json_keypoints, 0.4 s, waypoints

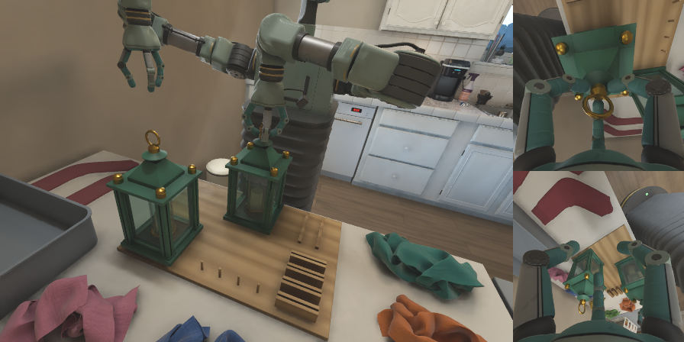R 368 -370 360, 0 0 -100, -44 90 0, 63, tips 0 -40 147, 34 20 147, -34 19 147. L 366 3 278, 0 0 -100, 93 36 0, 30, tips 0 23 132, 20 -12 133, -20 -12 133. Base. Camera 963 186 530, -83 -27 -50, -36 93 9
{"right": {"points": [368.3, -370.8, 480.2, 386.0, -407.8, 360.0, 349.9, -333.0, 360.3], "thumb": [0.0, -40.0, 147.0], "index": [33.8, 20.0, 146.9], "middle": [-34.0, 19.4, 146.7]}, "left": {"points": [366.3, 2.8, 397.9, 389.3, 11.7, 277.8, 342.6, -6.1, 277.9], "thumb": [0.0, 23.1, 132.1], "index": [19.9, -11.7, 132.7], "middle": [-19.5, -11.8, 132.5]}, "base": [0.0, 0.0, 0.000]}

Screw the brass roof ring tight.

{"right": {"points": [368.3, -370.7, 480.2, 386.0, -408.0, 360.0, 349.7, -332.9, 360.3], "index": [33.9, 20.2, 146.9], "middle": [-34.1, 19.5, 146.7]}, "left": {"points": [366.5, 2.8, 397.8, 371.0, 24.5, 277.8, 361.4, -19.3, 277.9], "thumb": [0.0, 19.1, 132.1], "index": [15.9, -9.7, 132.7], "middle": [-16.5, -9.8, 132.5]}, "base": [0.0, 0.1, 0.000]}
